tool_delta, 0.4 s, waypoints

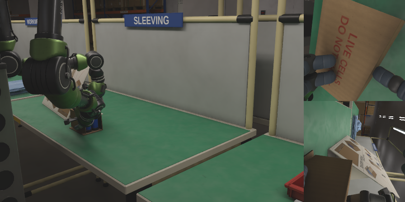R -354 391 1313, -62 7 78, -19 -98 -6, 126, tips 0 -76 145, 12 74 146, -12 74 146. L -287 411 1363, -28 87 -40, 49 49 72, 45, tips 0 31 129, 12 -31 131, -12 -30 131. Base. Camera 485, -1 26 97, 100 3 0

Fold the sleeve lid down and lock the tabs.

R494498500500501498500t500502501i500499500m500499500 L500502505500500500499t500500500i500500500m500500500 B500500500
